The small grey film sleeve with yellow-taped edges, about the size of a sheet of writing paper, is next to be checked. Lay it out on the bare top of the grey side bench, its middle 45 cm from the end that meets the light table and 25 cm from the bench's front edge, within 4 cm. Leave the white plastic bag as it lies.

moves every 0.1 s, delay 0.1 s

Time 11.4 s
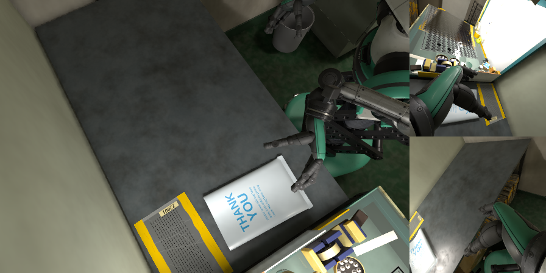C571 R565694411477555420425543551096t515488623i521606624m504606625r487607622l472604602e628709497 L546663289421545459447483583096t515512623i521394624m504394625r487393622l472396602e637622284

hold
L497502497500502499500e498505494
L491505492499504498500e494513486
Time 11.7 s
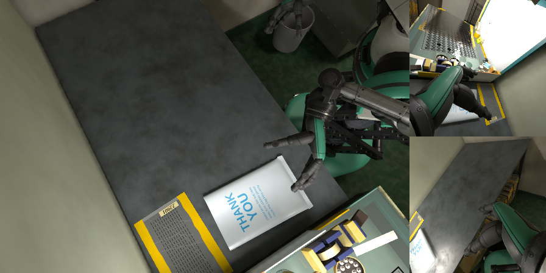C571 R565694412477555420425543551096t515488623i521606624m504606625r487607622l472604602e628709497 L545663289421546460448483584096t515512623i521394624m504394625r487393622l472396602e636622283

L482510486498508497500e494516484
L474516479497511495500e494521481
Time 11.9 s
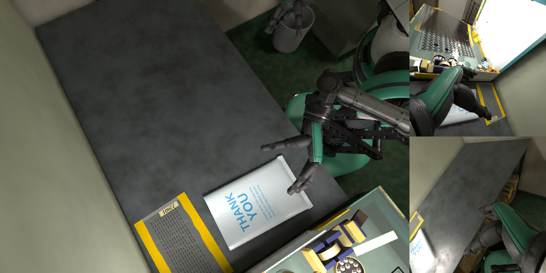C571 R565694411477555420426543551096t515488623i521606624m504606625r487607622l472604602e628709497 L542666286420547464453485587096t515512623i521394624m504394625r487393622l472396602e635626280

R500499500 L469521475496514494500e495523481
L467525474495516494500e497518486
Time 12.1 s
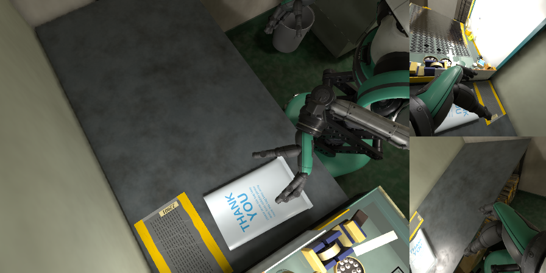C571 R565694411477555420425543551096t515488623i521606624m504606625r487607622l472604602e628709497 L535670281419550471461490592096t515512623i521394624m504394625r487393622l472396602e633631275

L466527473495517494500e497511492
L466529473495517493500
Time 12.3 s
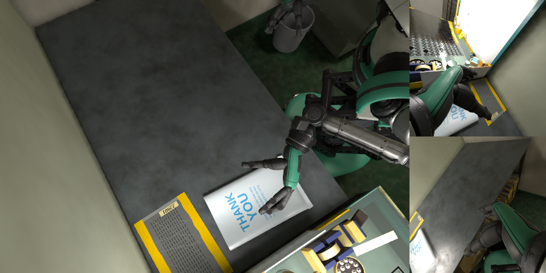C571 R565694411477555420425543551096t515488623i521606624m504606625r487607622l472604602e628709497 L527676276418553480473495596096t515512623i521394624m504394625r487393622l472396602e633634273

L467531474495517493500
L468532475495517493500
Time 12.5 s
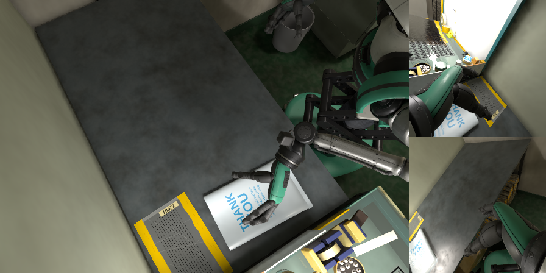C571 R566694411477555420425543551096t515488623i521606624m504606625r487607622l472604602e628709497 L520683271419557488485499599096t515512623i521394624m504394625r487393622l472396602e631636272

L469533475495517493500
L469535475495517493500
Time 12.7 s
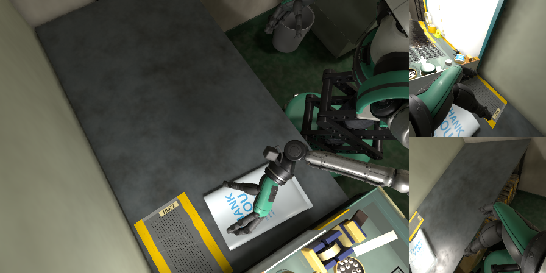C571 R565694411477555420425543551096t515488623i521606624m504606625r487607622l472604602e628709497 L513691266421561496498503600096t515512623i521394624m504394625r487393622l472396602e628638271

L470536476495517493500
L470536477495517493500
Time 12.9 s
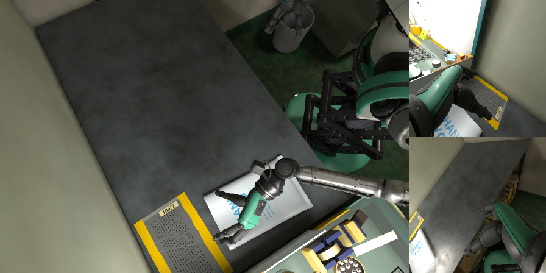C571 R565694411477555420425543551096t515488623i521606624m504606625r487607622l472604602e628709497 L506699261425566504511507599096t515512623i521394624m504394625r487393622l472396602e623642269

L471537478495517493500
L472539478495517493500
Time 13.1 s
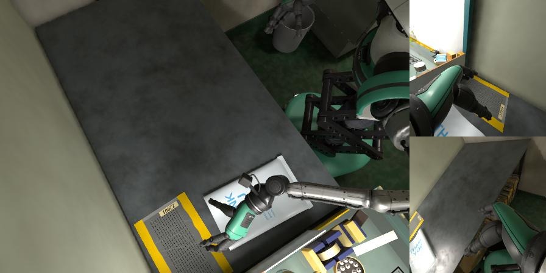C571 R565694411477555420425543551096t515488623i521606624m504606625r487607622l472604602e628709497 L500708257429570511525509596096t515512623i521394624m504394625r487393622l472396602e619646268

L473540479495517493500
L474541481495517493500
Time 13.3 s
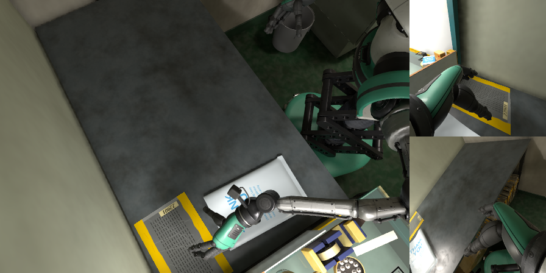C571 R565694411477555420426543551096t515488623i521606624m504606625r487607622l472604602e628709497 L494717253436574518538511592096t515512623i521394624m504394625r487393622l472396602e613653266

L477539483496515494500e475530499
L481535487497511496500
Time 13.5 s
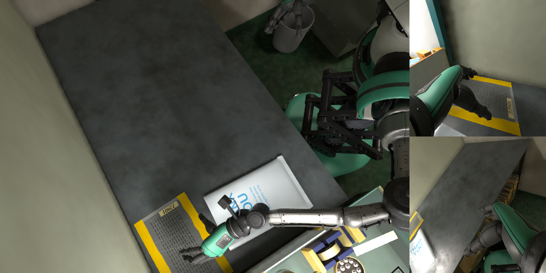C571 R565694411477555420426543551096t515488623i521606624m504606625r487607622l472604602e628709497 L489726250442578523549511586096t515512623i521394624m504394625r487393622l472396602e608659266

L485529490498508497500
L490522490
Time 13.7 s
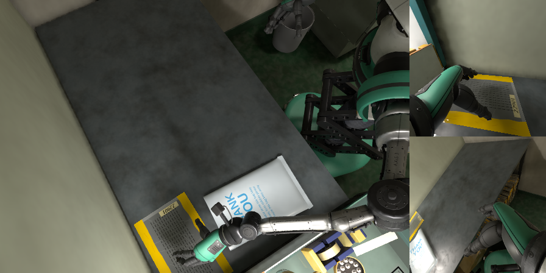C571 R565694411477555420426543551096t515488623i521606624m504606625r487607622l472604602e628709497 L486733248446580526555511583096t515512623i521394624m504394625r487393622l472396602e604666266

L494514492e495518499
L498506497e499512499
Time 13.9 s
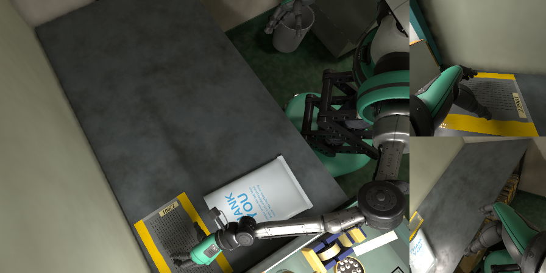C571 R565694411477555420426543551096t515488623i521606624m504606625r487607622l472604602e628709497 L485736246446580526556511582096t515512623i521394624m504394625r487393622l472396602e602669267

hold
L499498500
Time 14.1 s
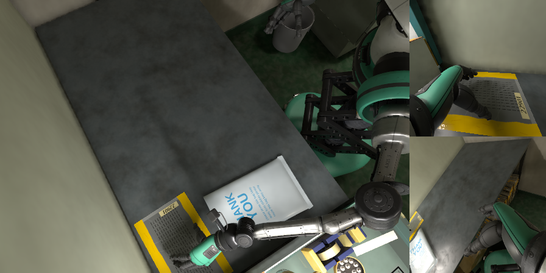C571 R565694411477555420425543551096t515488623i521606624m504606625r487607622l472604602e627709497 L485737246446580526556511582096t515512623i521394624m504394625r487393622l472396602e603670266

hold
hold
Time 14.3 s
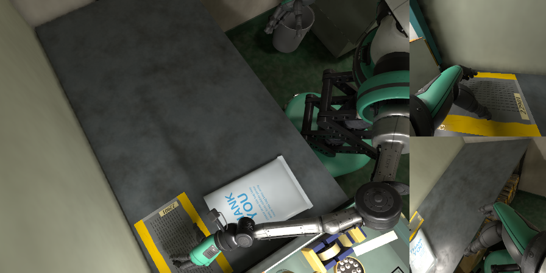C571 R565694411477555420425543551096t515488623i521606624m504606625r487607622l472604602e627709497 L484737246446580526555511582096t515512623i521394624m504394625r487393622l472396602e602670267

L500502502
L499507509499500500500
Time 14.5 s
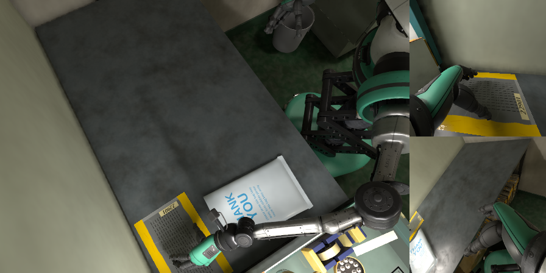C571 R565694411477555420425543551096t515488623i521606624m504606625r487607622l472604602e627709497 L484737246446580526555511582096t515512623i521394624m504394625r487393622l472396602e602670267

L498511513
L498511512
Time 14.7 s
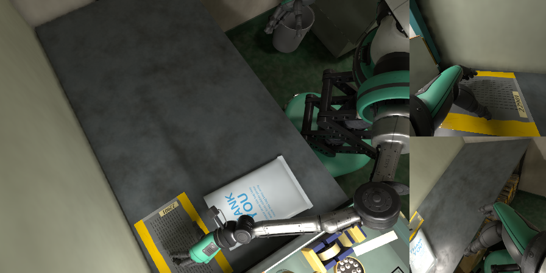C571 R565694411477555420426543551096t515488623i521606624m504606625r487607622l472604602e627709497 L484739249446580525555512582096t515512623i521394624m504394625r487393622l472396602e601671267

L498510508
L499509504
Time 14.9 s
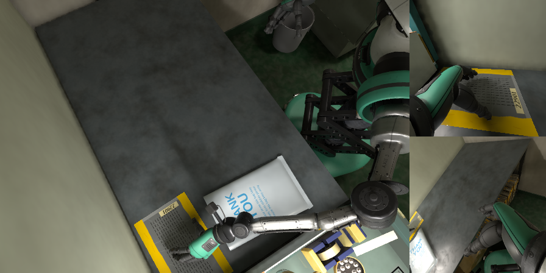C571 R565694411477555420426543551096t515488623i521606624m504606625r487607622l472604602e627709497 L484742251446580525555512582096t515512623i521394624m504394625r487393622l472396602e600671267

L500507501
L500505500
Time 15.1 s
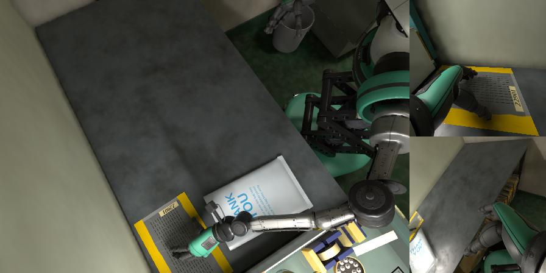C571 R565694411477555420425543551096t515488623i521606624m504606625r487607622l472604602e627709497 L483743251446580525555512582096t516512623i521394624m504394625r487393622l472396602e599671268

L500504500
L500504500
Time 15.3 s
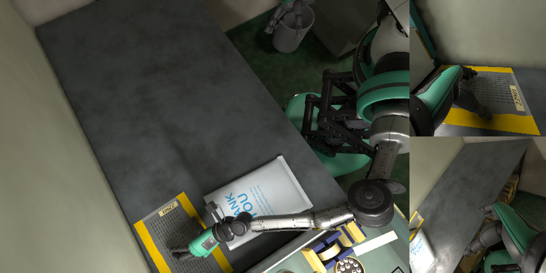C571 R566694411477555420425543551096t515488623i521606624m504606625r487607622l472604602e627709497 L483744251446580525555512582096t517512623i521394624m504394625r488393622l472396602e599671268

Lt497500500
hold
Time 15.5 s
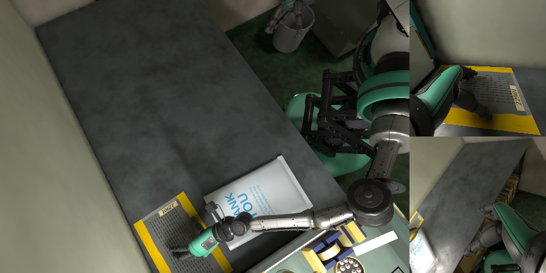C571 R566694412477555420425543551096t515488623i521606624m504606625r487607622l472604602e628709497 L483744251446580525556512582096t517513623i521394624m504394625r488393621l472396602e598671268

hold
L499504502t496499500r499500500
L496504507500501500500t495499500
L491504514500502500500
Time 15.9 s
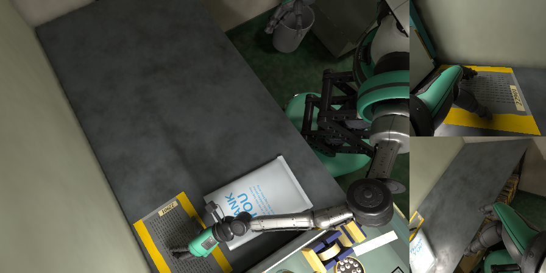C571 R566694412477555420425543551096t515488623i521606624m504606625r487607622l472604602e628709497 L483744252446580526556512582096t517512623i521394624m504394625r488393621l472396602e597671269

L486503521499503500500
L482503528499503500500t495500500
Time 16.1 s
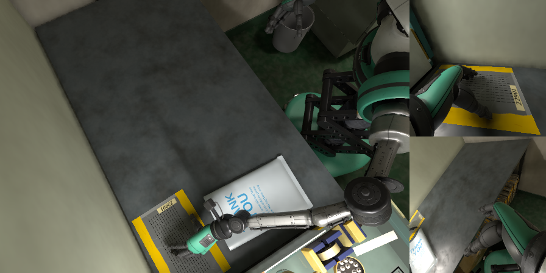C571 R566694412477555420425543551096t515488623i521606624m504606625r487607622l472604602e628709497 L481744256446580527557511581096t517512623i521394624m504394625r488392621l472396602e594670271

L478503534500503500500t495500500r499501501
L475503540t494500500
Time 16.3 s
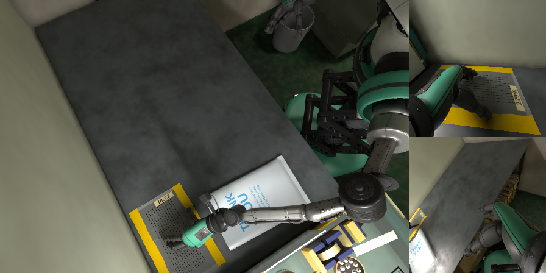C571 R566694412477555420425543551096t515488623i521606624m504606625r487607622l472604602e627709497 L477744262447580528559511580096t516512623i521394624m504394625r488393621l472396602e590669274

L474503543
L475504544
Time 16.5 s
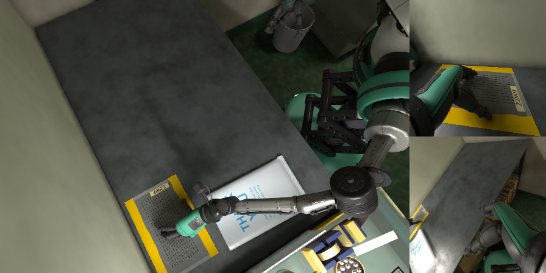C571 R566694411477555420425543551096t515488623i521606624m504606625r487607622l472604602e627709497 L471744271447580529560511579096t515512623i521394624m504394625r487392622l472396602e584668278

L475504545499499501500
L475503545500498501500r499502500
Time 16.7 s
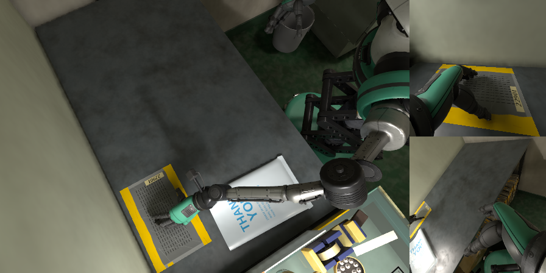C571 R566694412477555420425543551096t515488623i521606624m504606625r487607622l472604602e627709497 L466744280447580529560511580096t514513623i521394624m504394625r487392622l472396602e579667284

L475503545t497499500
L475504544
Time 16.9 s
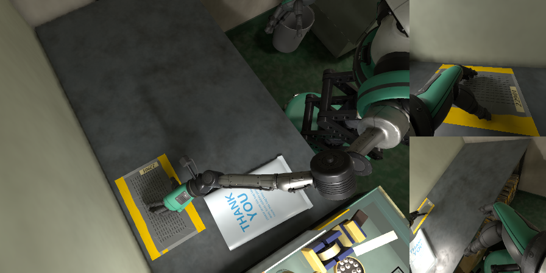C571 R566694411477555420425543551096t515488623i521606624m504606625r487607622l472604602e627709497 L461744290446579529558511580096t513513623i521394624m504394625r487392621l472396602e573667290

L477503543499500501500t498499500
L481503540t498499500
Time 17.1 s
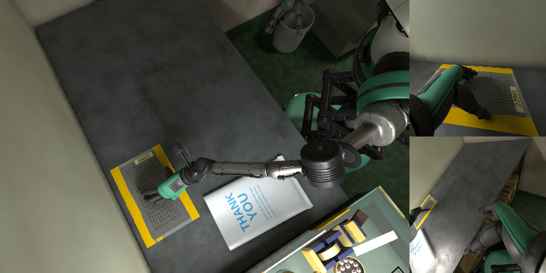C571 R566694412477555420425543551096t515488623i521606624m504606625r487607622l472604602e627709497 L456744299446579528558511580096t514513623i521394624m504394625r487392621l472396602e569668297

L487504534r500502501
L495504530t498499500r501503501
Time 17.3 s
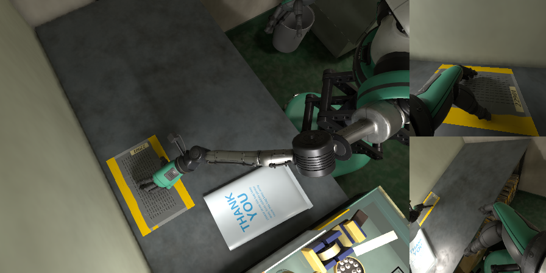C571 R566694412477555420425543551096t515488623i521606624m504606625r487607622l472604602e627709497 L452744308445579528558512580096t514513623i521394624m504394625r487392621l472396602e566669302

L504503528500501500500
L512503528499501499500t497499500
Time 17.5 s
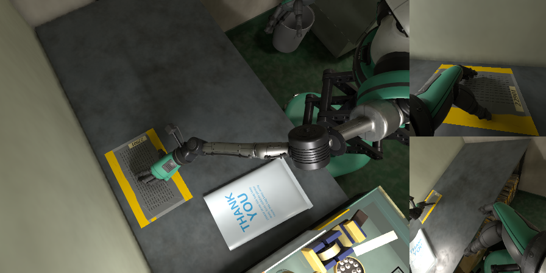C571 R566694411477555420425543551096t515488623i521606624m504606625r487607622l472604602e627709497 L452744314445579528558512580096t515512623i521394624m504394625r488392621l472396602e565668304

L522504528t497498500
L531504529499500498500t497498500
